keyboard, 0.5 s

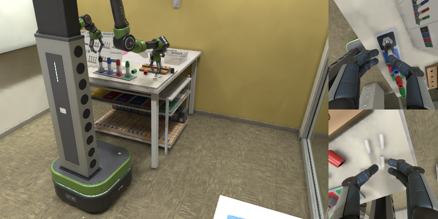R -54 619 1844, 0 100 0, 72 0 -69, 20, tips 0 -19 145, 12 18 147, -12 18 147. L -500 496 1960, 0 100 0, 79 0 61, 19, tips 0 18 145, 12 -18 147, -12 -18 147. Base. Camera 1437, 1 45 89, 100 -2 0

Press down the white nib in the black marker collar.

L> a1 f21 s2
